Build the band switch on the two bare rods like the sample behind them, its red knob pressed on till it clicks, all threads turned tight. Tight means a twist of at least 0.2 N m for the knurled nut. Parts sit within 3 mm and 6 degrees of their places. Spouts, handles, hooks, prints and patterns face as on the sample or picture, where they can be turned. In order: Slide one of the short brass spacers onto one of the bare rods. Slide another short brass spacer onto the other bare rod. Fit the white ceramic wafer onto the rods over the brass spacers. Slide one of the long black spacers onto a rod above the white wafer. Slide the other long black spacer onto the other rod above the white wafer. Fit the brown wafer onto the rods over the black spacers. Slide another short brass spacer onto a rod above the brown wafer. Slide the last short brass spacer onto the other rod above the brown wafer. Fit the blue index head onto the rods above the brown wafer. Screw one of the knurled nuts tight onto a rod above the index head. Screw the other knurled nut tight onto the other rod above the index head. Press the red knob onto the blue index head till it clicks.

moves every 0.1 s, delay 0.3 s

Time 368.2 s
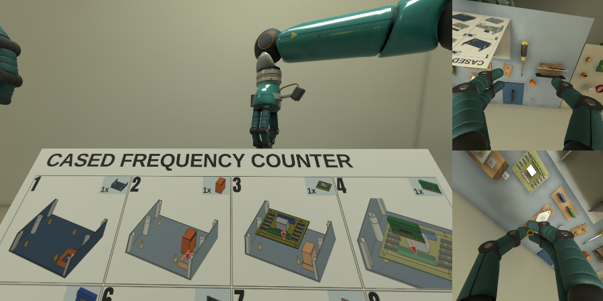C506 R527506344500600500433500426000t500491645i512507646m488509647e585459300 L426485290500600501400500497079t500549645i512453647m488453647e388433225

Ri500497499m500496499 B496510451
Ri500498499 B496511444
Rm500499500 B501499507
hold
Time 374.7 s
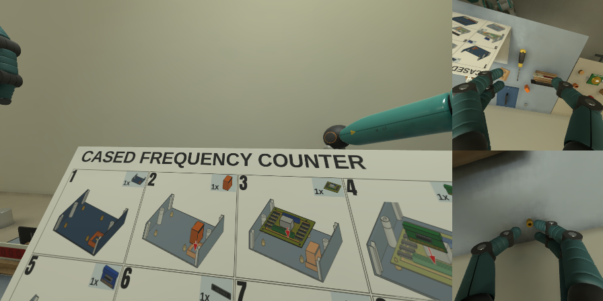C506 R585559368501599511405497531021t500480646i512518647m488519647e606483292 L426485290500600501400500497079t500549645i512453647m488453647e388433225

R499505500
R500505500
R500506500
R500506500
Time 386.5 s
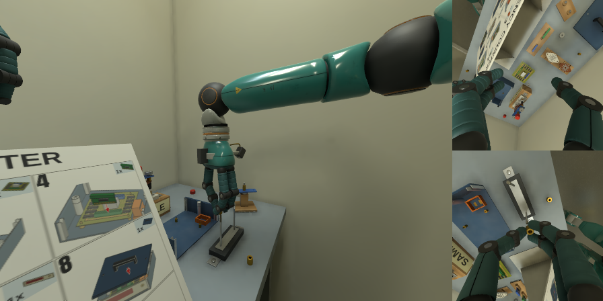C506 R497539331504600496564494424000t500490645i512509647m488507647e563473305 L426485290500600501400500497079t500549645i512453647m488453647e388433225

R501505501t500503499i500495498m500499499
R501505500500500499500
R500505501
R500505500
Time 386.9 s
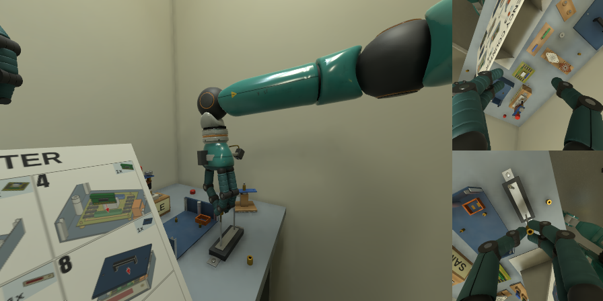C506 R498541332506600493564491424000t500490645i512509647m488507647e561474305 L426485290500600501400500497079t500549645i512453647m488453647e388433225

R500504500
hold
hold
hold
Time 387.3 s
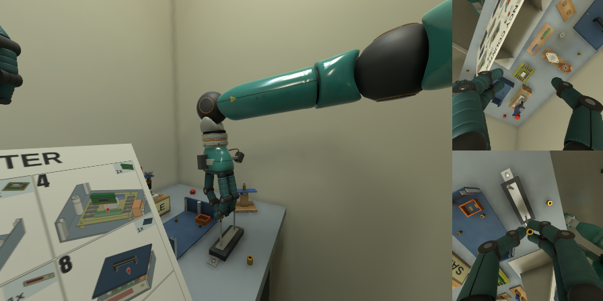C506 R498543332507600494564490424001t500490645i512509647m488507646e560475305 L426485290500600501400500497079t500549645i512453647m488453647e388433225

R500506500
R500513500
R500518500
R500520500
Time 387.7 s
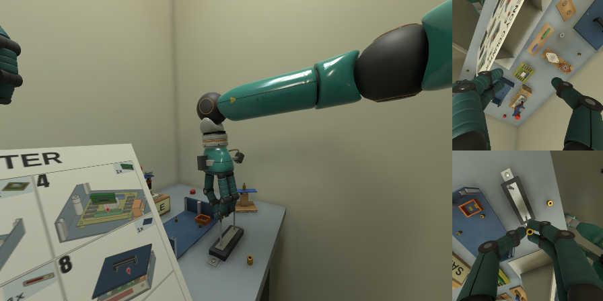C506 R498544333507600494564491424001t500490645i512509647m488507646e560475305 L426485290500600501400500497079t500549645i512453647m488453647e388433225

R500521500
R500521500
R500519500
R500516500
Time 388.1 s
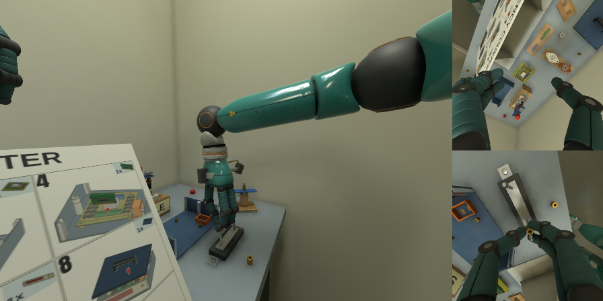C506 R497552332507600493564490424001t500490645i512509647m488507646e559480305 L426485290500600501400500497079t500549645i512453647m488453647e388433225

R500512500
R500507500
R500503500
hold
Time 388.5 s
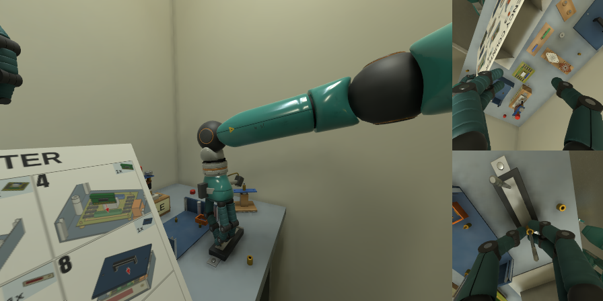C506 R497559332507600493564490424001t500490645i512509647m488507646e558484304 L426485290500600501400500497079t500549645i512453647m488453647e388433225

hold
Rt500503499i500496498m500500501
R500499500t500501499i500499499m500500501
R500498500t500499500i500501500m500501500
R500497500t500498500i500502500m500502499
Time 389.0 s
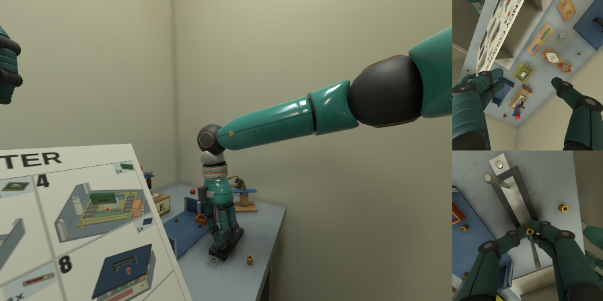C506 R497560332507600494564491424001t500490645i512509647m488507646e558484304 L426485290500600501400500497079t500549645i512453647m488453647e388433225

R500491500t500496500i500503500m500504499
R500484500t500495500i500504500m500505500
R500473500t500495500i500507499m500508500
R500465500t500497500i500505499
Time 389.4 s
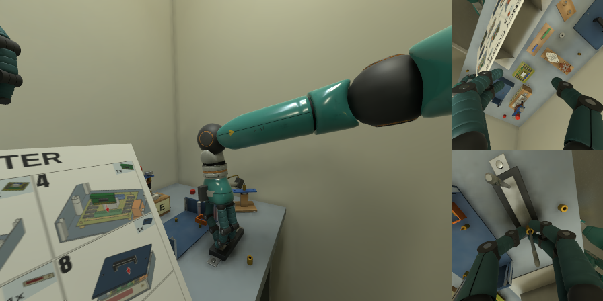C506 R498559332507600493564490424004t500488645i512510647m488508646e559483305 L426485290500600501400500497079t500549645i512453647m488453647e388433225

R500461500i500503500m500504500
R500463500
R500470500i500499500
R500481500i500499500
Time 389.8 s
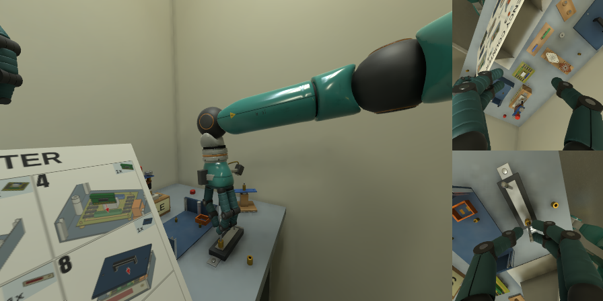C506 R497547332507600494564491424015t500484645i512516646m488515646e560476305 L426485290500600501400500497079t500549645i512453647m488453647e388433225

R500491500
hold
hold
hold
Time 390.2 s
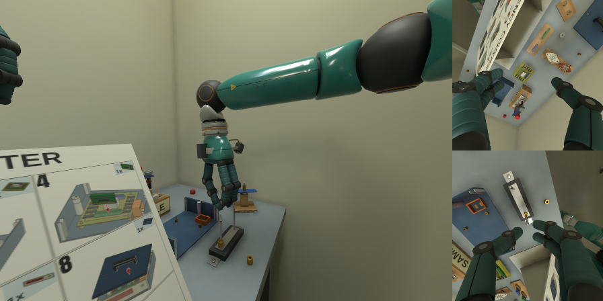C506 R497535332507600494564491424015t500483645i512516647m488516646e561471305 L426485290500600501400500497079t500549645i512453647m488453647e388433225

R501492500500502501500t500497500i500503500m500503500
R505484498500506501500
R517482492501514501500
R530487486502522501500i500501500e540486496
R538502484502530502500
